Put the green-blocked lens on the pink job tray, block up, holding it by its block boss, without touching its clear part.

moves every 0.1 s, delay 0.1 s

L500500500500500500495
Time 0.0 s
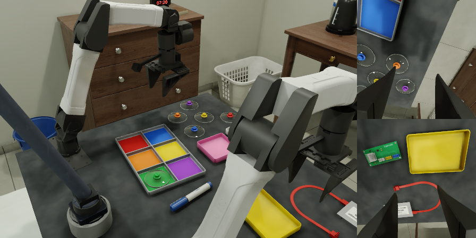C533 R568632373498600499440500580075 L479633492499600499440500580075

L500501491500503499500
L500502478501506498490
L499503460501510497500
L500503445502514496492
L499504436502515495500
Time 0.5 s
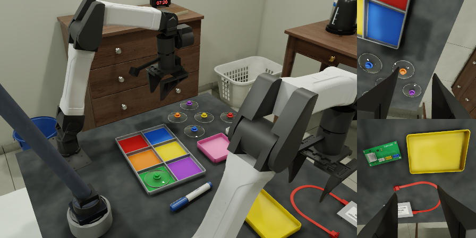C533 R568632373498600499440500580075 L479634483501600499447501585055

L498505432501515495492
L497507431501515496500
L497508431502515496493
L497508430502515496500
L497508430502515496492
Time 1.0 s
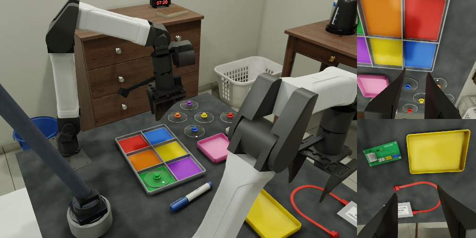C533 R568632373498600499440500580075 L479637454508600501468502595040

L497508431502514496500
L497509431502514496500
L498512432502515496500
L499515433502515496500
L500518446502514496500
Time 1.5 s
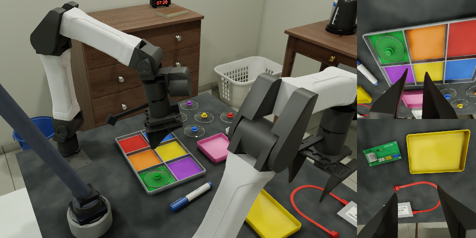C533 R568632373498600499440500580075 L479640424515599500491501600032

L500519464502511497500
L500515482501508498500
L500509493
hold
hold
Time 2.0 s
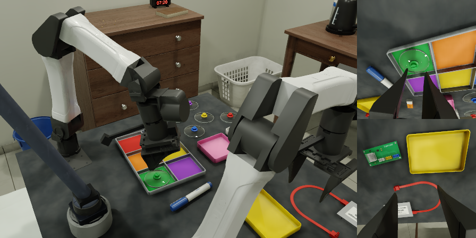C533 R568632373498600499440500580075 L479646412519598499504501600032

L500503501
L503508499
L506513498500500501500
L507518498500499501500
L506519497499499501500
L505515498
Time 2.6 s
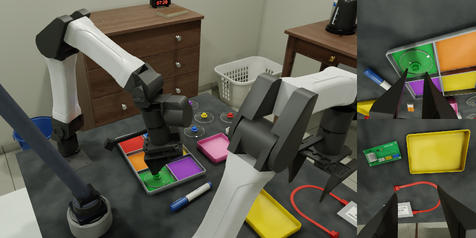C533 R568632373498600499440500580075 L481650411519598499503501600032

L504511499
hold
hold
hold
L499503501500499500468
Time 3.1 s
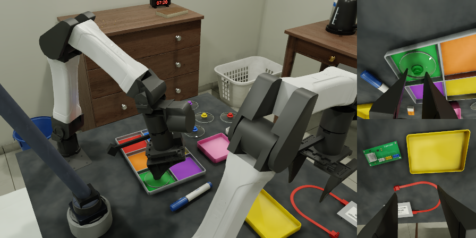C533 R568632373498600499440500580075 L483653411519598498503502600032

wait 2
L499503501500500501500
L499501501
L500490501
L501478502
L510468509
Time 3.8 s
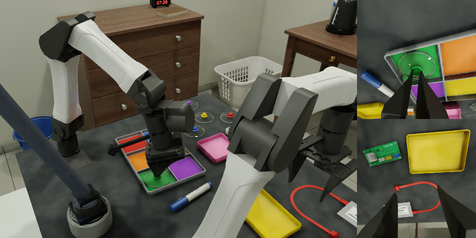C533 R568632373498600499440500580075 L482653411519598498502501600012

L522465517
L536468528
L546474536
L551484541
L552491543
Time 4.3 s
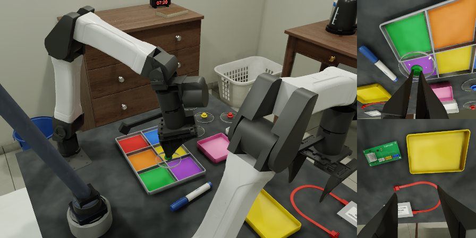C533 R568632373498600499440500580075 L493640419519598498502502600012

L552496543
L553501543
L552509542
L549518539
L536523528500500500500
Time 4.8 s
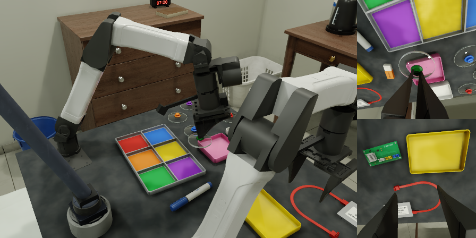C533 R568632373498600499440500580075 L516638436519598498502501600012

L522523516
L510516508
hold
hold
hold
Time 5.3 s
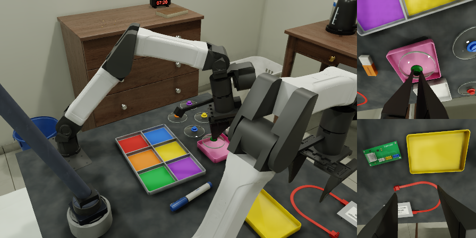C533 R568632373498600499440500580075 L525646444518598499502501600012

L508507500
L512514501
L512520500499500499500
L509522500
L507518501
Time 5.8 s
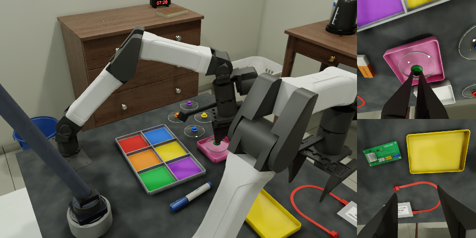C533 R568632373498600499440500580075 L528650444519598498502501600012

L505513501
L502508501
hold
hold
L500502501499500501512
L500500501499500501519
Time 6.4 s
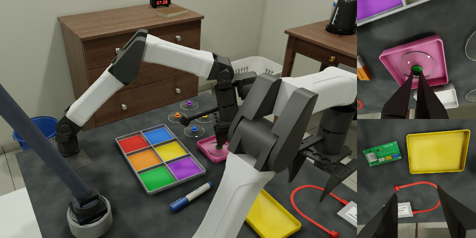C533 R568632373498600499440500580075 L530653444520598498502501600012

L500499500
L500495500500500500526
L495480501
L488462501500500500521
L477449501
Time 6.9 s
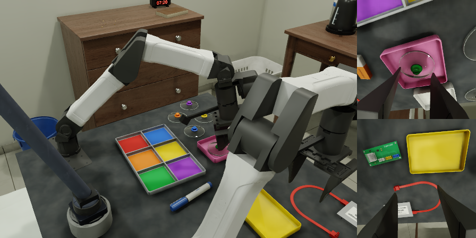C533 R568632373498600499440500580075 L529651444519598498502502600057

L470446501
L476460500
hold
hold
hold
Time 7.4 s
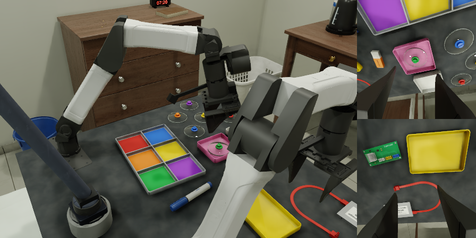C533 R568632373498600499440500580075 L520634444521598498502502600074

hold
hold
hold
hold
hold
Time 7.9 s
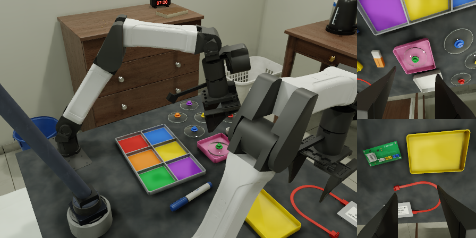C533 R568632373498600499440500580075 L520634444521598498502502600074

hold
hold
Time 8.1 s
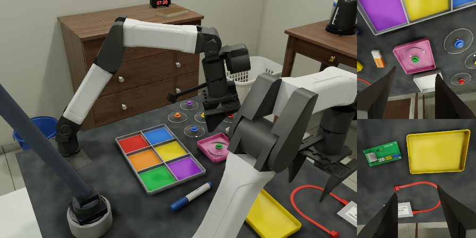C533 R568632373498600499440500580075 L520634444521598498502502600074

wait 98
L497501500
hold
hold
hold
hold
hold
hold
hold
hold
hold
hold
hold
hold
hold
hold
hold
hold
hold
hold
hold
hold
hold
hold
hold
hold
hold
hold
hold
hold
hold
hold
hold
hold
hold
hold
hold
hold
hold
hold
hold
hold
hold
hold
hold
hold
done
